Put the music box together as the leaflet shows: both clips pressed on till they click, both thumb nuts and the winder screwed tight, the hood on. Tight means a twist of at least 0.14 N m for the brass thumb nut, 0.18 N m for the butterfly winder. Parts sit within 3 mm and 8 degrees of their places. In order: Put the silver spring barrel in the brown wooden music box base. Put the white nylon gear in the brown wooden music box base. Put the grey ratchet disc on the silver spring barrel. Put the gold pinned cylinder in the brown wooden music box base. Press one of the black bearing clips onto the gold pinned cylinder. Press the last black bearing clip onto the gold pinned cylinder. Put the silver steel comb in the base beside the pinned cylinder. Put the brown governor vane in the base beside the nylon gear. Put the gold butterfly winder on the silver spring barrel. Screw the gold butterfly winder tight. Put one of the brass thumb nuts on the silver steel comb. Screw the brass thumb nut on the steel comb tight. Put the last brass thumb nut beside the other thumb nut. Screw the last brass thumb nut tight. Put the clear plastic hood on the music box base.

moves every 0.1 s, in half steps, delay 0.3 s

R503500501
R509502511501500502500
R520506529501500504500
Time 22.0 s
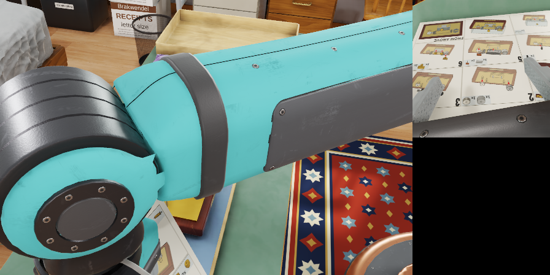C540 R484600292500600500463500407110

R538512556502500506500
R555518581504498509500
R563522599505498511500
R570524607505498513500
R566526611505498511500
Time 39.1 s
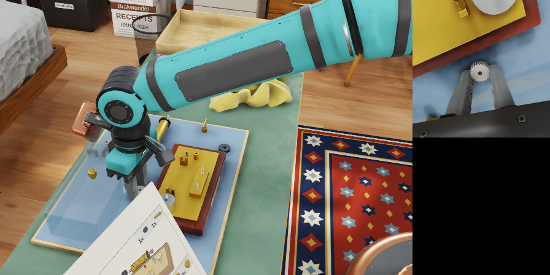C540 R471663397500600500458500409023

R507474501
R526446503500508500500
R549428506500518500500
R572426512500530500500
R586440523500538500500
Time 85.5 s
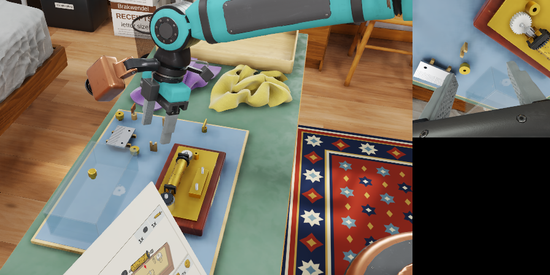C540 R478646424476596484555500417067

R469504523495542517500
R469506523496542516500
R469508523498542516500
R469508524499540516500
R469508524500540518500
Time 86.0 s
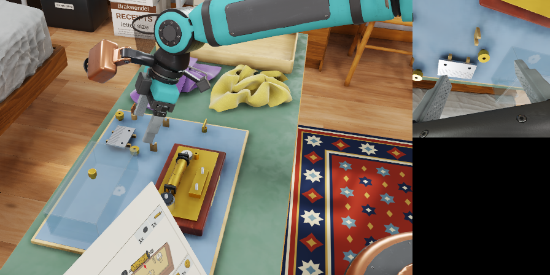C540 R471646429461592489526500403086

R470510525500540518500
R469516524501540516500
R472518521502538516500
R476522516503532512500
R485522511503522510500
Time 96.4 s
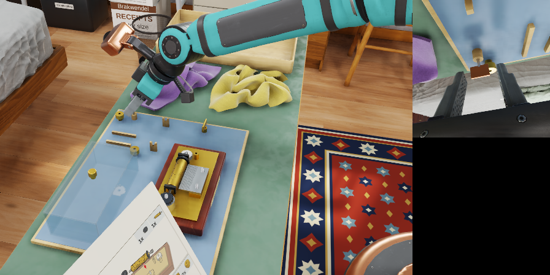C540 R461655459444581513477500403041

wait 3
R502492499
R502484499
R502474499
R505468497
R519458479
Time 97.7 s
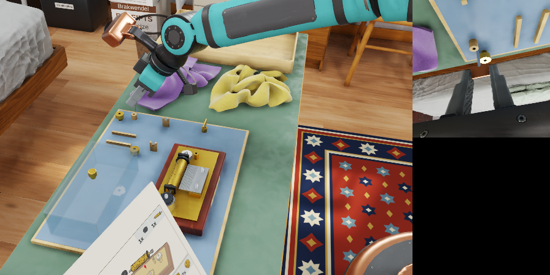C540 R463648456444581513477500403023

R589490401
R590494403499502498500
R590498403
R586502408
R569506425
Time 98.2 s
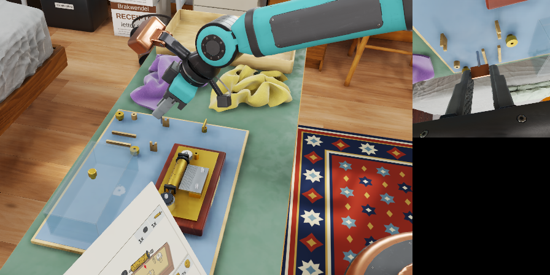C540 R482642436443581514477500403023

R550508446
R527508470
hold
hold
hold
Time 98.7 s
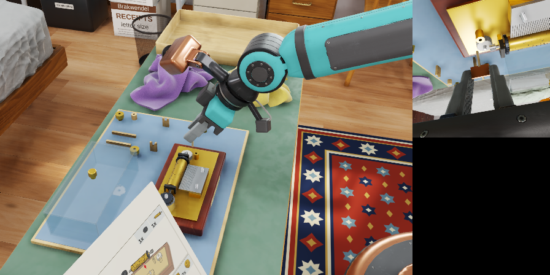C540 R498642417444581514476500403023

hold
R502504499
R502508499500502503500
R500510500
R500510500
R502510499
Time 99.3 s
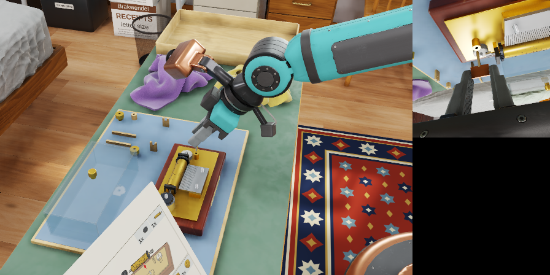C540 R500643416444582514476500403023

R502510499
R503510500
R502512499
R502514499
R502512499
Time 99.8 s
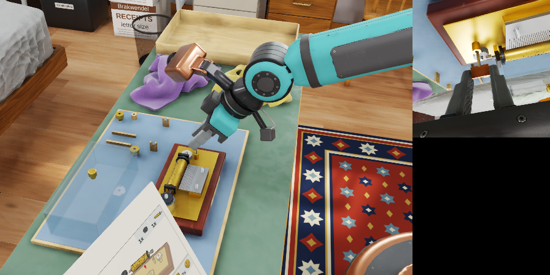C540 R500645416443581514475500403023

R502512499
R502512499
hold
hold
hold
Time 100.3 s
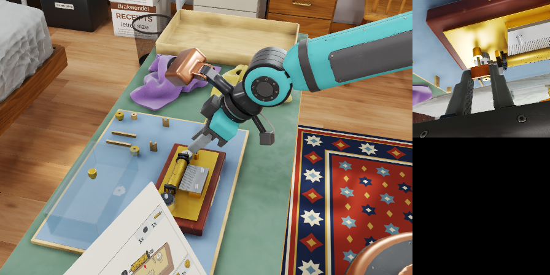C540 R500647416443581514475500403023

R502502499499500498510
hold
hold
hold
R502494499
R503482500
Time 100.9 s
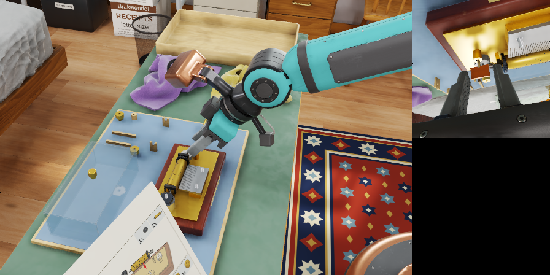C540 R500648416444581514475500403033

R504472509499500496500
R507466530496498485500
R511470549493498473507
R512478565492498464500
R515490572490498461510
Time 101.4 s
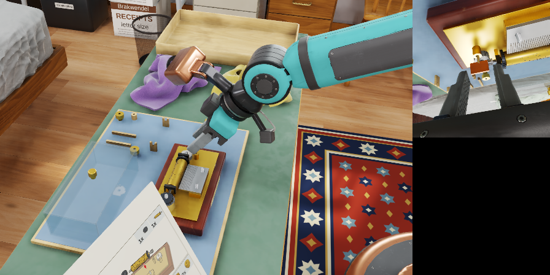C540 R500645416444582514475500403033

R515500573492498460500
R516510573491498459503
R518516574492500459500
R516528574492500459500
R515542569492500460500
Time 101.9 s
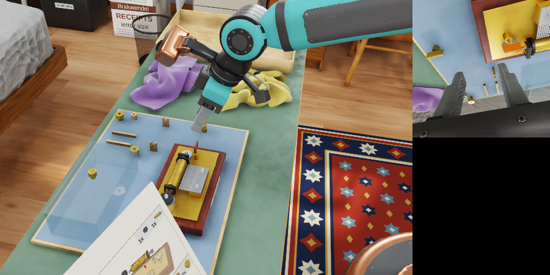C540 R503641431469595507477499403047

R512550557492498467500
R509550535495498478500
R505536517499500490500
R505520505501500496500
hold
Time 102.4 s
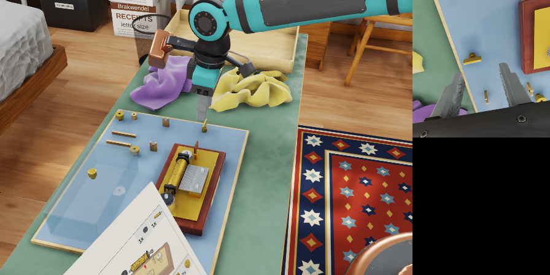C540 R505648445495600500477499403047

hold
hold
R500512498500502500500
R500524498
R500534500500504500500
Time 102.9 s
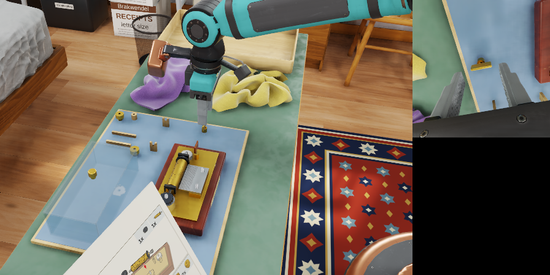C540 R506652447500600500478500402047

R500536500
R502530500
R502522500
R502512500
hold
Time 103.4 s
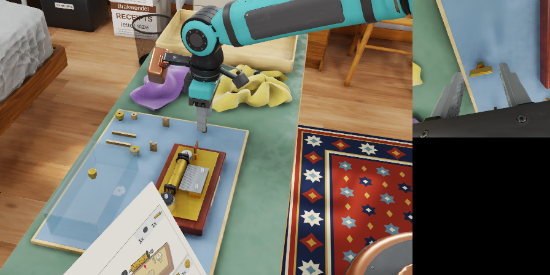C540 R506658447500600500476500403047

hold
R501500498500500500476
hold
hold
hold
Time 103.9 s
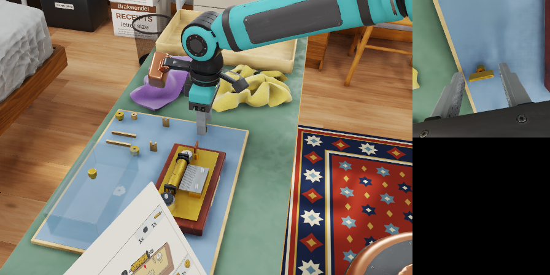C540 R506660447500600500476500403045

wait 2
R501488498500500500490
R501472494
R493444471500494502500
R486426444500486500500
R478424415502478500500
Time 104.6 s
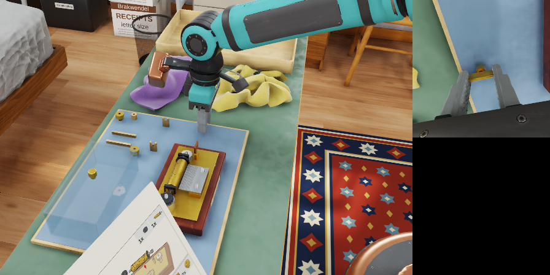C540 R506659447500600500476500403031

R471436396500474500500
R469454382500472500500
R468466377498470500500
R467478374498470500500
R467484373498470500500
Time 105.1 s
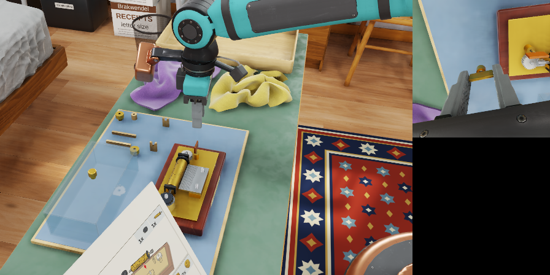C540 R501644429500600501491501400031

R465492372498470500500
R467496372498470500500
R467504376498470500500
R470510382498472502500
R476518405498478502500
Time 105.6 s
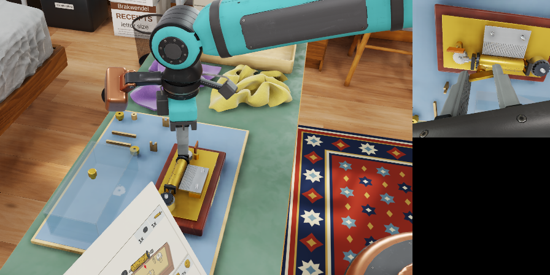C540 R494640404500600501512501401031

R483520434498484501500
R491516466
hold
hold
R504500501500500500500
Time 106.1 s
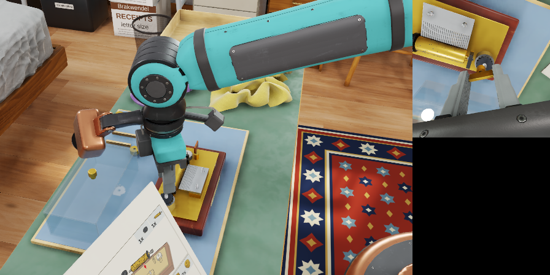C540 R488642382500600500530500405031

hold
R502502501
R501504503
R501508504
R503508505
R503510503
R504508501
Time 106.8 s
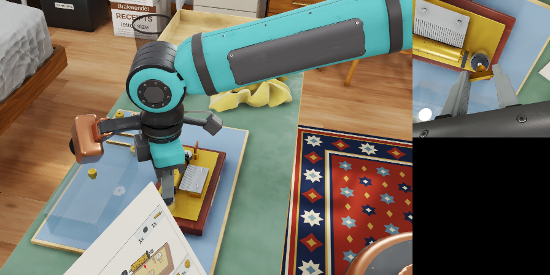C540 R487643381500600500531500405031

R502510501
R502510501
R502510501
hold
hold
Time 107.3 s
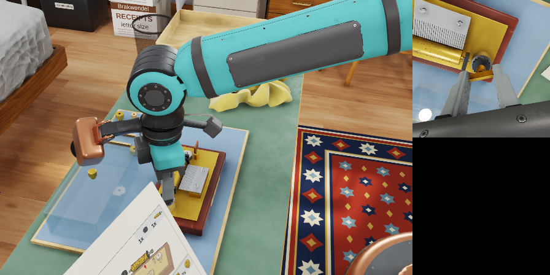C540 R487645382500600500530500405031

R502504501500514500500
R502504501500534500500
R502504501500570500500
R502504500500598500500
R504504502502618500500
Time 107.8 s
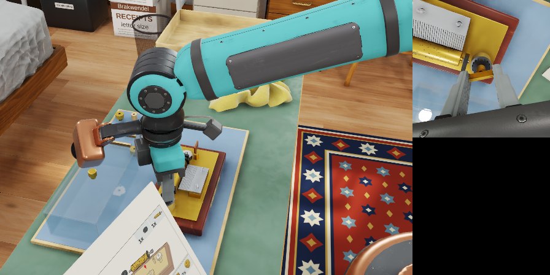C540 R487646382500600500529500404031

R502504502502624500500
R502504501500626500500
R503504501500626500500
R504504502500626500500
R504504501501626499500
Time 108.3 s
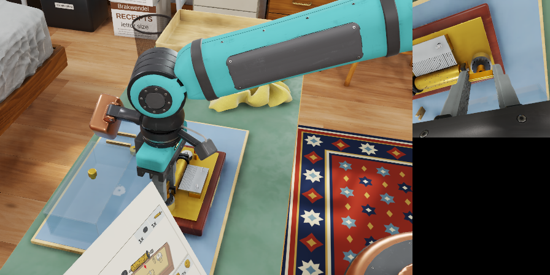C540 R487646382500600500459500409031

R504504500501626498500
R504504501500626500500
R504504501500626500500
R504504500500626498500
R504504501500624498500
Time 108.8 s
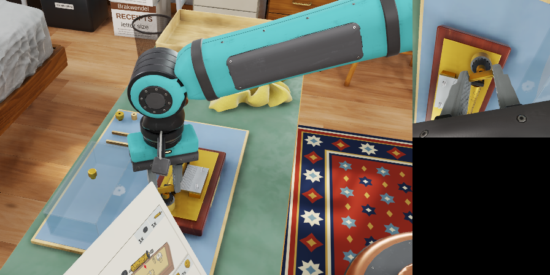C540 R487646382500600500402500482031

R504504500500624500500
R503504501500626500500
R503504500499620499500
R503504499498584499500
hold
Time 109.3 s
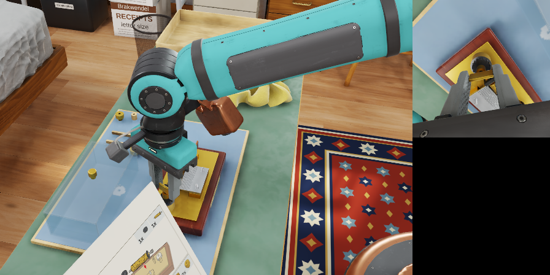C540 R488646382500600500429500570031

hold
hold
hold
R502500500500500500500
hold
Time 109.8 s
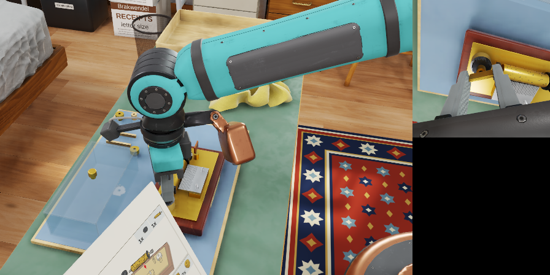C540 R488646382500600500477500597031

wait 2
R502502500500482500510
R502504500500460500508
R502504501498432499500
R502502501498414499500
R502500501500402500500
R503500499500400500500
R503500500501400501500
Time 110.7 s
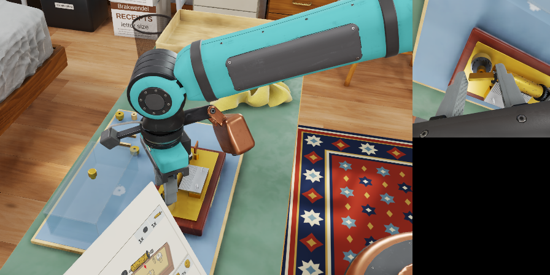C540 R488647382500600500451501587039

R503500500500400500500
R503500501501398502500
R503500501500402500461
R502500502500418500500
R502500502500444500500
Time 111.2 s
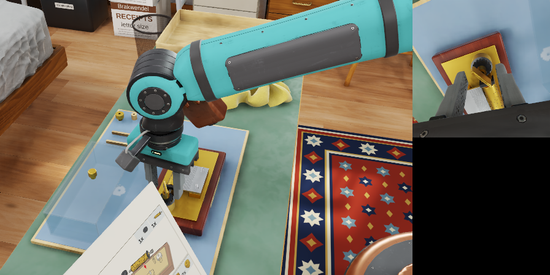C540 R488646382501600500404501528039

R502502500500490502500
R502502500500536502500
R502502500500576500500
R502502500500596500500
R502502500500606500500
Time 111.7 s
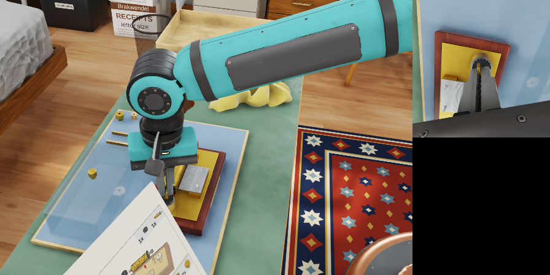C540 R488646382500600500401500486003

R502502502500608500500
R503502501500608500500
R503502501500608500500
R503502500500608500500
R503502500498602499500
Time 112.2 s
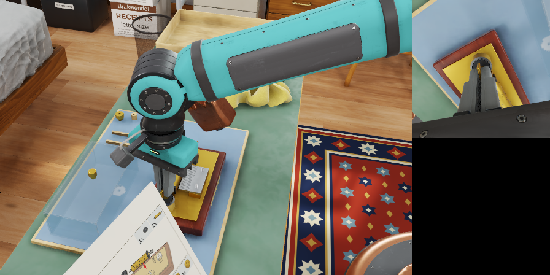C540 R488646382500600500418500557003

R502502501498572499500
hold
R502502501
hold
R502502500500500500500
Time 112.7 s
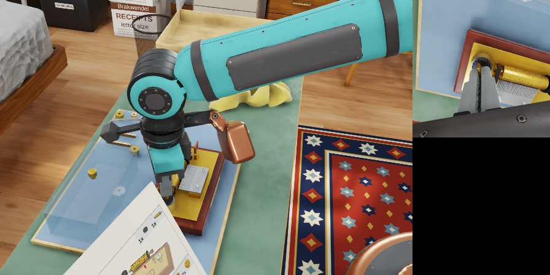C540 R488646382500600500476500597003

R502502500500498500536
R502502500500488500500
R502500500500474500500
R504500501500448500500
R504500501500424500500
R502500501500396500500
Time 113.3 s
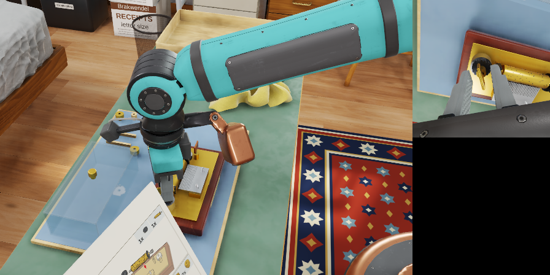C540 R487647382500600500475500597037

R502500501500380500500
R502500501500370500500
R503500500500366500500
R503500501500366500500
R502500499501366502500
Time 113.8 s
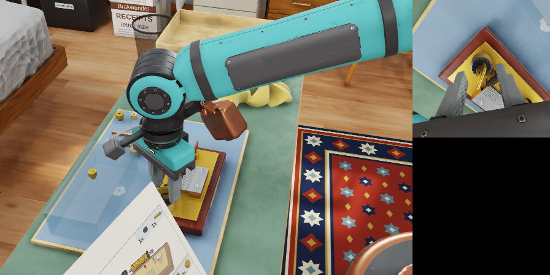C540 R488647382501600500424501565039

R502500500500366502500
R502500500500366502500
R502500501500366500500
R502502501500366500500
R501500501499366501500
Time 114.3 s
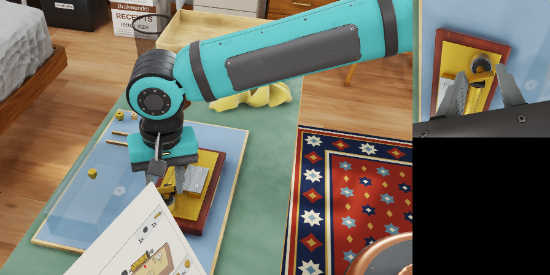C540 R488646382501600500409501458039

R503500500498370501500
R503500501498388501500
R502500502500412500461
R502500502500446500500
hold
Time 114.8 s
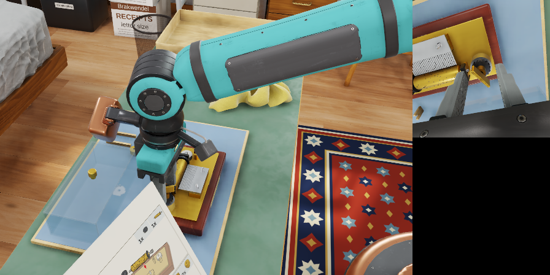C540 R487646382500600500480501402039

R502500500500516502500
R502500500500550502500
R502500500500588502500
R502502500500614500500
R502502500500630500500
